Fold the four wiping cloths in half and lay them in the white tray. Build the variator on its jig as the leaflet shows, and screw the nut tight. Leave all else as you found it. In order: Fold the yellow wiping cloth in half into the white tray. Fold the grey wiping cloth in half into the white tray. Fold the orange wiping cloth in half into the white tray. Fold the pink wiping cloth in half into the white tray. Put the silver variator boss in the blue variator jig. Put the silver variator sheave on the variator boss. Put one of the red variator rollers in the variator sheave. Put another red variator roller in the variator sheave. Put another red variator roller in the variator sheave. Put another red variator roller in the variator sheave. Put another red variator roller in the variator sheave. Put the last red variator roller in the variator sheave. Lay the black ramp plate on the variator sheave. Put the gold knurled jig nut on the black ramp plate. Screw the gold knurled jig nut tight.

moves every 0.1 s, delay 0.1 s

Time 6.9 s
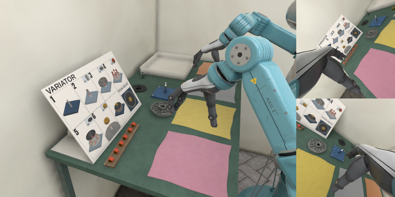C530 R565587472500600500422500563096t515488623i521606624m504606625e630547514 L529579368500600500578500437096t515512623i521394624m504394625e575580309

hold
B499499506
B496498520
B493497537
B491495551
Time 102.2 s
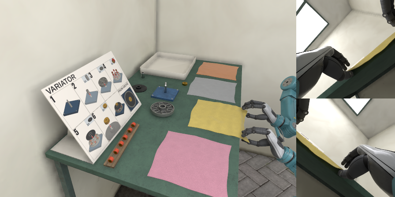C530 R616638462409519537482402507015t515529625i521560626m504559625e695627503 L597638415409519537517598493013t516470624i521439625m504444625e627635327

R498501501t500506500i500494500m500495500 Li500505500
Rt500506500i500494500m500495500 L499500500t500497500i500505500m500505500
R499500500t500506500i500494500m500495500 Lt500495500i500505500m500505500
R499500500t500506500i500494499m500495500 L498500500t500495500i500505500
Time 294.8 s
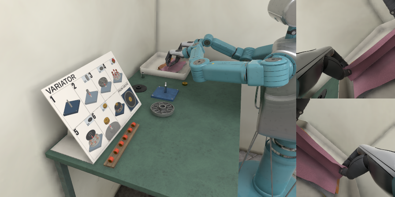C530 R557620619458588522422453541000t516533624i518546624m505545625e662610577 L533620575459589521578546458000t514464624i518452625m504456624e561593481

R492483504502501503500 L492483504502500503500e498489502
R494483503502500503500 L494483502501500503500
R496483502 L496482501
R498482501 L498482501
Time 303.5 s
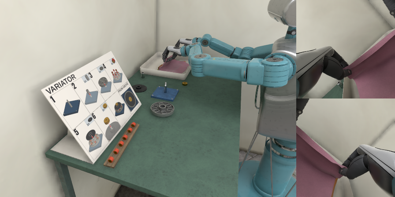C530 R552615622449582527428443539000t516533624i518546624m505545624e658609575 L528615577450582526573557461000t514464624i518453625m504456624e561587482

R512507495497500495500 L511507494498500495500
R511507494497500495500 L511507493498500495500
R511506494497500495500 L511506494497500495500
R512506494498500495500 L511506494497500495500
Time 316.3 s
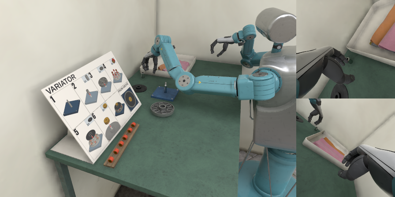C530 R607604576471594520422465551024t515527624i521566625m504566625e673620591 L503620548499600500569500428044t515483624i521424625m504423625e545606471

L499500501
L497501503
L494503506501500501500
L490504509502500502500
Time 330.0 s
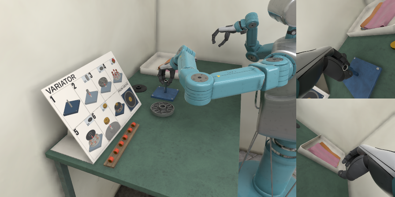C530 R607588576471594519422465552024t515527624i521566625m504566625e675606585 L523620504494600507569509428014t515470624i521440625m504442625e542581410

L500505500
L500506500
L500506500
L500506500
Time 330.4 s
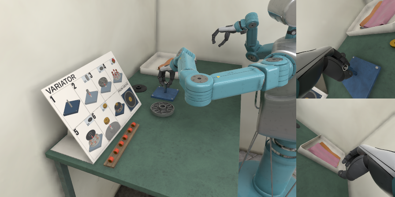C530 R607588576471594519422465552024t515527624i521566625m504566625e675606585 L523623504494600507569509428014t515470624i521440625m504442625e542582410

L500505500
L500505500
L500505500
L500506500
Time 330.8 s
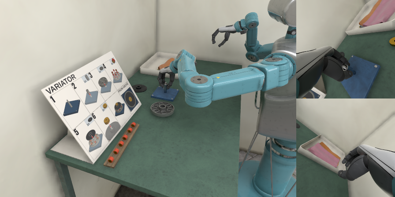C530 R607588576471594519422465552024t515527624i521566625m504566625e675606585 L523625504494600507569509428014t515470624i521440625m504442625e542583410

L500506500
L500505500
L500505500e500499501
L500506500t501490497e500499501
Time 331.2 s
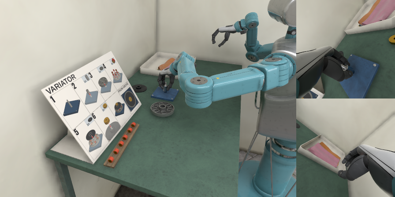C530 R607588576471594519422465552024t515527624i521566625m504566625e675606585 L523628504494600507569509428014t515470624i521440625m504442625e542584410

L500505500e500499501
L500506500
L500505500
hold
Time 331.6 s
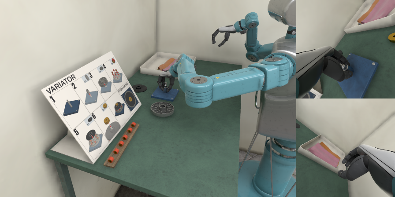C530 R607588576471594519422465552024t515527624i521566625m504566625e675606584 L523630504494600507569509428014t516470624i521440625m504442625e542583410

L500502500499500499500
L500500500500500500500
L500500500500500500500
hold
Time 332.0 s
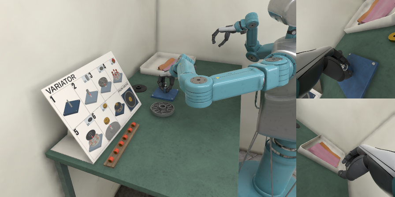C530 R607588576471594519422465552024t515527624i521566625m504566625e676606584 L523630504494600507569509428014t516470624i521440625m504442625e542583410

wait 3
Lt500492499i499500500m500505498
Lt499508503i500487502m499492501
Lt500534501i501454496m499465500
Lt500556490i501439486m500445493
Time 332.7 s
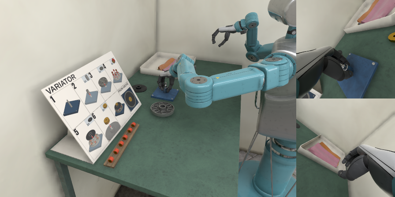C530 R607588576471594519422465552024t515527624i521566625m504566625e675606584 L523630504494600506569509428022t515473626i521433626m504438625e542583410

Lt500554483i500447481m500442485
Lt499536483i499471485
Lt499517488i499488492
Lt500507494m500491494
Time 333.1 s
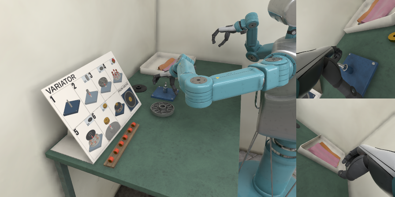C530 R607588576471594519422465552024t515527624i521566625m504566625e675606584 L523630504494600506569509428096t515531612i521373609m504377613e542583410

Li500498498
Lt500502498
L500497499t500494505i500506505m501504504
L500493499499500499500t500494505i500505504m501504504
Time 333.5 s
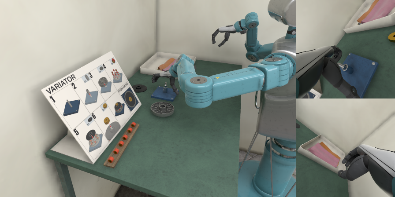C530 R607588576471594519422465552024t515527624i521566625m504566625e675606584 L523630504494600506569509428096t515536607i521370607m504370608e542583410

L500488499499499499500t500496504i500505504m500505504
L500484498498499499500t500498502i500505504m500505504
L499483494498499498500t500498501
L498485489498499498500t500498502
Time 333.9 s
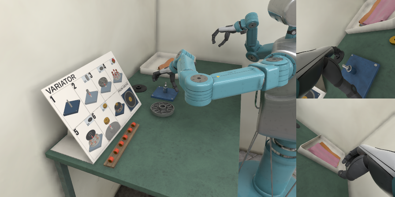C530 R607588576471594519422465552024t515527624i521566625m504566625e675606584 L523624503495600504570506428096t515530612i521377613m504377614e542582410

L496487483499498498500t500499501i501500500m500499500
L496490477499498499500t500499501i500502501m500501501
L495492472499499499500t500500499i500500501
L494494469499499499500t500500499i500501501
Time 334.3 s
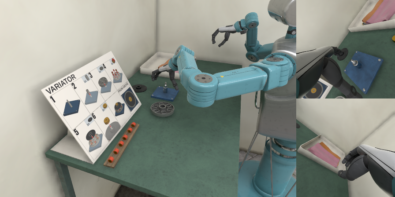C530 R607588576471594519422465552024t515527624i521566625m504566625e676606584 L521619495497600502571504430096t515528614i521379614m504378616e543579405

L494496470499499499500t500499500i500499500
L495499471499499499500
L496502472499499499500
L497504471499498499500
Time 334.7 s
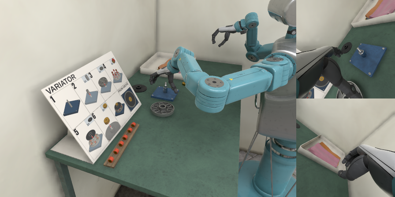C530 R607588576471594519422465552024t515527624i521566625m504566625e676606584 L518618482499600501572502431096t515528613i521379615m504379616e548577394

L497506471499498499500
L497507471499499499500
L498509473
L498510476
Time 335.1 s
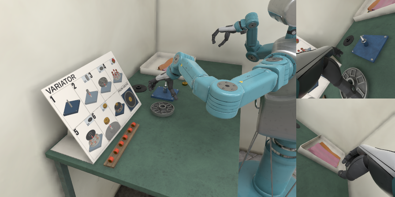C530 R607588576471594519422465552024t515527624i521566625m504566625e676606584 L517621470500600500574500432096t515528614i521379615m504379616e554576384

L498512481500499500500
L499514487
L499514492
L499512495
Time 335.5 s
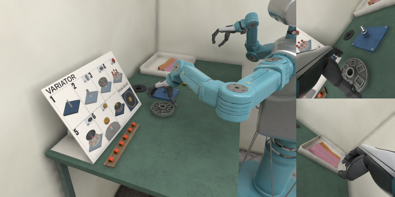C530 R607588576471594519422465552024t515527624i521566625m504566625e676606584 L516626463500600500574500433096t515528614i521379615m504379616e559575378

L500508497
hold
hold
hold
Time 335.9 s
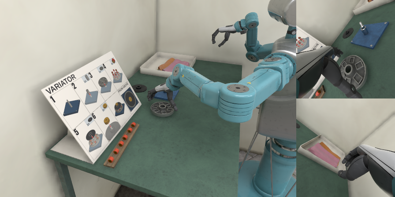C530 R607588576471594519422465552024t515527624i521566625m504566625e675606584 L516629462500600500574500433096t515528614i521379615m504379616e560574377

L500502500t500499501i500506504m500505503
L500503500
L500505500t500499501m500505503
L500506500t500498501
L499507500t500497502
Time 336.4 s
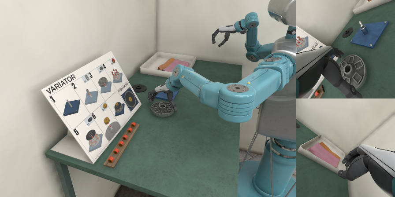C530 R607588576471594519422465552024t515527624i521566625m504566625e675606584 L516630462500600500574500433096t515526615i521384619m504384619e560575377

L499506500t500496503
L500505500t500498502i500503501
L500504500500501499500t501500500i500501500
Lt500499500m500499500
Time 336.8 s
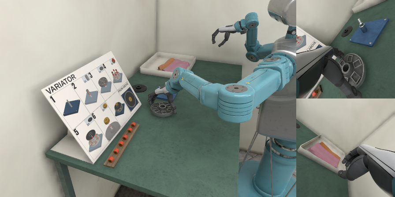C530 R607588576471594519422465552024t515527624i521566625m504566625e675606584 L516633462500600500574500433096t515523617i521385619m504385620e560575377

L500501500500500500500t501499500
Li500499500
hold
Lt500498501i500501501m500503502
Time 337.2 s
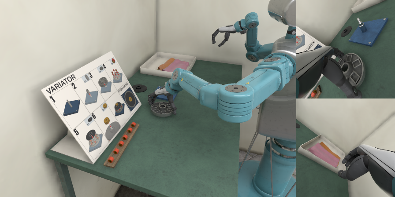C530 R607588576471594519422465552024t515527624i521566625m504566625e675606584 L516633462500600500574500433096t516521618i521385619m504384620e560575377

Lt499496503i500505503m500505503
Li500506503m500505503
Li500506503m500505503
Lt500494503i500505503m500505503
Lt500494503i500499500m500505502
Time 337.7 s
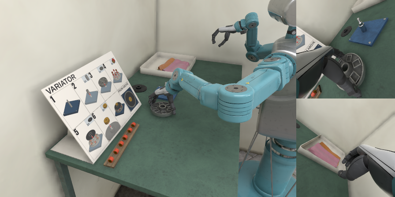C530 R607588576471594519422465552024t515527624i521566625m504566625e675606584 L516633462500600500574500433096t515518620i521390622m504389623e560575377

Lt500494502m500505501
Li500506502m500502500
L500501500t500487504i500510504m500504501
Lt501480505i500515505m500507501
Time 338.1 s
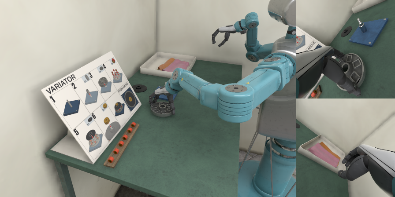C530 R607588576471594519422465552024t515527624i521566625m504566625e676606584 L516633462500600500574500433096t515516622i521390623m504393625e560575377

Lt501476505i499515504m500507501
hold
Lm500507501
hold
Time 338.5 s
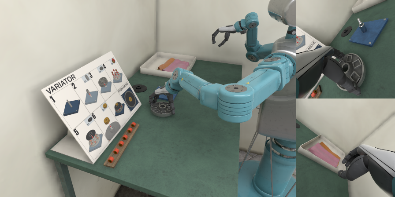C530 R607588576471594519422465552024t515527624i521566625m504566625e676606584 L516633462500600500574500433096t515514622i521392623m504393625e560575377

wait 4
L500497500
L500493500
L500487501
L500481502t499479504m501508501
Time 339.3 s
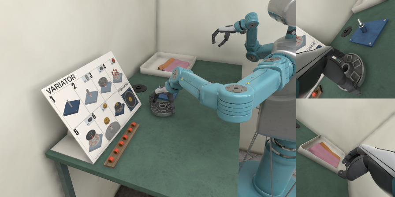C530 R607588576471594519422465552024t515527624i521566625m504566625e675606584 L516632462501600500574499433096t515514622i521392623m504393625e560575377

L501476506500498500500
L501475510500497500500
L502478514500496500500
L502480516500496500500
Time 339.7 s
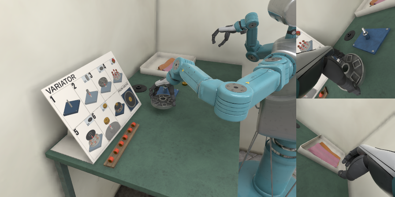C530 R607588576471594519422465552024t515527624i521566625m504566625e675606584 L517622465501600500576499435096t515514622i521392623m504393625e559575379

L502482518500495500500
L502485519500495500500
L503487521500496500500e485499520
L503488523500496500500
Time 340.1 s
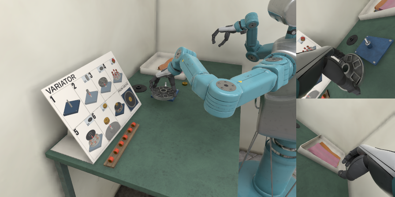C530 R607588576471594519422465552024t515527624i521566625m504566625e675606584 L518616472501600500580499441096t514514622i521392623m504393625e553576385

L503488525500495501500
L503491526500495501500
L504494525500495500500
L504497524500496500500
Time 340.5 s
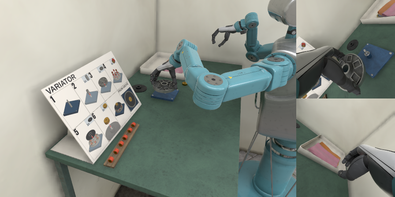C530 R607588576471594519422465552024t515527624i521566625m504566625e675606584 L519612483500600500584500446096t514513622i521393623m504393625e547575396

L503499524500496500500
L503499525500496500500
L504499525500496500500
L504500524500497501500t501478504i499515504m500512501
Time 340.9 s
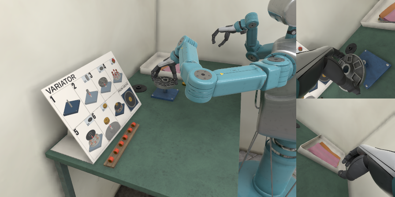C530 R607588576471594519422465552024t515527624i521566625m504566625e675606584 L521611494501600500588499452090t514504625i521400626m505397625e542576408

L504503522500497500500t501485501i500511501m499508500
L503503519500497500500t501509498i501496498m499500499
L502502511t500509498i501496498m500503499
Lt500509498i500496498m500504500
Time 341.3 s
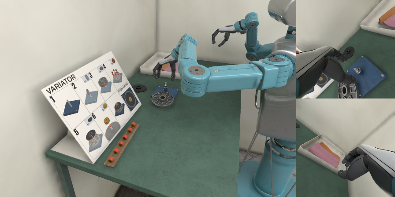C530 R607588576471594519422465552024t515527624i521566625m504566625e676606584 L522612502501600500590499456072t515493626i521408627m504404625e540577418

Lt500501499i500503499m500505500
Lt500497499i500504500m500505500
Lt500496500i500505500m500505500
Lt500496500i500506500m500505500
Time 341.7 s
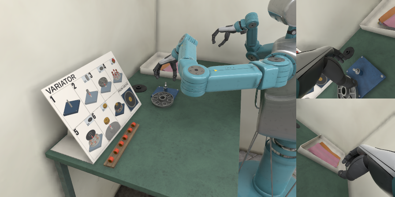C530 R607588576471594519422465552024t515527624i521566625m504566625e676606584 L522612502500600500590500456072t515497624i521409625m504410625e540577419

Lt500495500m500505500
Li500505500m500505500
Lt500496500i500506500m500505500
Lt500495500m500505500
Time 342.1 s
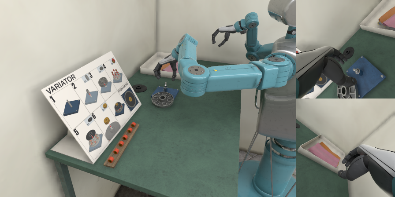C530 R607588576471594519422465552024t515527624i521566625m504566625e676606584 L522612502500600500590500456061t515492624i521415625m504416625e540577419

Lt500495500i500505500m500505500
Lt500496500i500505500m500505500
Lt500496500i500505500m500505500
Lt500496500i500505500m500505500
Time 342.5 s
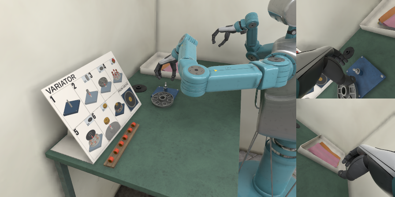C530 R607588576471594519422465552024t515527624i521566625m504566625e676606584 L522612502500600500590500456050t515487624i521422625m504422625e540577419

Lt500496500i500505500m500505500
Lt500496500i500505500m500505500
Lt500496500i500505500m500505500
Lt500496500i500504500m500505500
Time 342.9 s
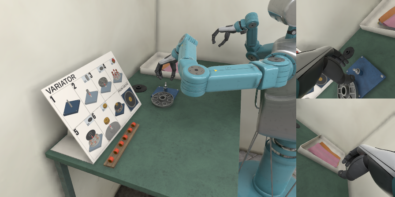C530 R607588576471594519422465552024t515527624i521566625m504566625e676606584 L522612502500600500590500456039t515482624i521428625m504428625e540577419

Lt500496500i500504500m500505500
Lt500496500i500504500m500505500
Lt500495500i500504500m500505500
Lt500495500i500505500m500505500
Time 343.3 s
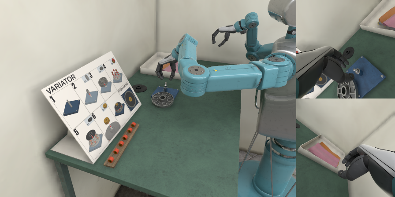C530 R607588576471594519422465552024t515527624i521566625m504566625e676606584 L522612502500600500590500456029t516478624i521433625m504434625e540577419

Lt500495500i500505500m500505500
Lt500495500i500505500m500505500
Lt499495500i500505500m500505500
Lt499495500i500505500m500505500
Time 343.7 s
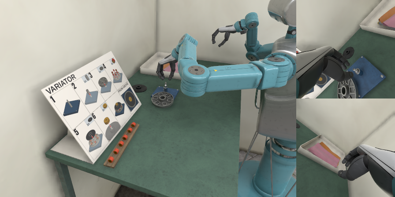C530 R607588576471594519422465552024t515527624i521566625m504566625e676606584 L522612502500600500590500456018t516472624i521438625m504440625e540577419

Lt500495500i500505500m500505500
Lt500495500i500505500m500505500
Lt500495500i500505500m500505500
Lt500495500i500505500m500504500
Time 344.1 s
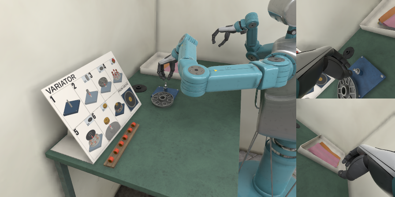C530 R607588576471594519422465552024t515527624i521566625m504566625e676606584 L522612502500600500590500456006t515466625i521444626m504446626e540577419

Lt500501500i500497500m500493500
Lt500507500i500487501m500489500
Lt500514500i500484500m500484500
Lt500517500i500483500m500483500
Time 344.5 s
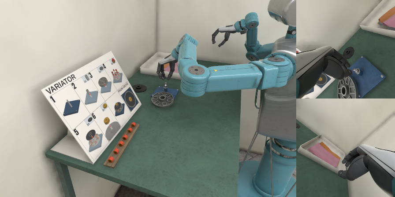C530 R607588576471594519422465552024t515527624i521566625m504566625e676606584 L522612502500600500590500456013t515468625i521439626m504440625e540577419

Lt500519500i500483499m500482500
Lt500519500i500485500m500481500
Lt500518500i500480500m500480500
Lt500517500i500480500m500484501
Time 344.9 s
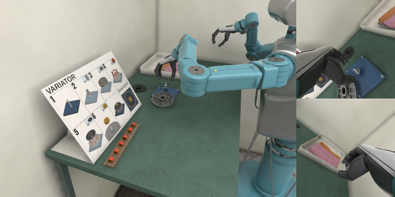C530 R607588576471594519422465552024t515527624i521566625m504566625e676606584 L522612502500600500590500456056t515490625i521419626m504418626e540577419

Lt500518499i500482500m500483500
Lt500516497i500483496m500481497
Lt500519494i500484494m500480494
Lt500502499i500495498m500497499
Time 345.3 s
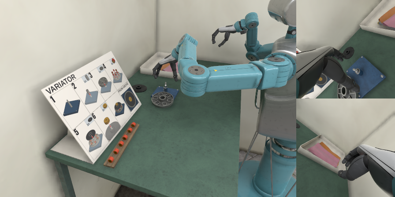C530 R607588576471594519422465552024t515527624i521566625m504566625e676606584 L522612502500600500590500456096t515511623i521396624m504396625e540577419

L499500496501499500500t500502499i500498499m500498500
L498500492502498499500t500504497i500496498m500496498
L497500487502498499500t500510494i500491495m500490495
L496501483503497499500i500492495
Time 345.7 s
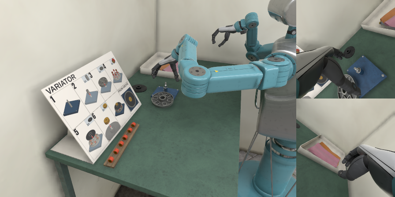C530 R607588576471594519422465552024t515527624i521566625m504566625e676606584 L522612500501600502590500457096t515517620i521389621m504388622e540577417

L495502481504497499500
L495503480505497498500
L495503480505497498500
L495505480504497498500
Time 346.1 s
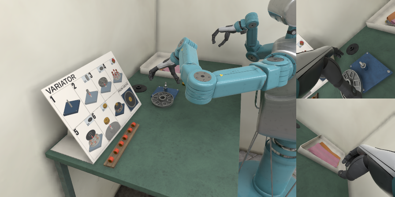C530 R607588576471594519422465552024t515527624i521566625m504566625e676606584 L520613492503600508592500461096t515524616i521383617m504382619e542578408

L495508480504498499500
L496512480505498499500
L496516481505498498500
L497518484504499498500
